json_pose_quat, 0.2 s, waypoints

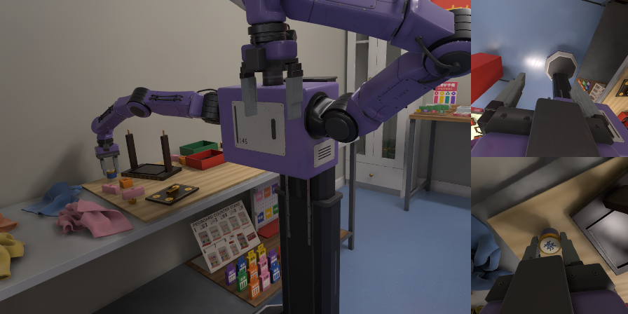R 241 -819 59, 0 -1 -100, -98 22 0, 42. L 350 239 410, 0 0 -100, 0 -100 0, 94. Base. Camera 842 651 510, -66 -70 -28, -71 70 -8
{"right": {"position": [0.241, -0.819, 0.059], "rotation": [0.002, 0.626, -0.780, 0.003], "gripper": 0.042}, "left": {"position": [0.350, 0.239, 0.410], "rotation": [0.001, -1.000, 0.000, 0.000], "gripper": 0.094}, "base": [0.000, 0.000, 0.000]}

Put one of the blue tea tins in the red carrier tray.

{"right": {"position": [0.223, -0.807, 0.106], "rotation": [0.002, 0.633, -0.774, 0.003], "gripper": 0.032}, "left": {"position": [0.350, 0.240, 0.409], "rotation": [0.000, -1.000, 0.000, 0.000]}}
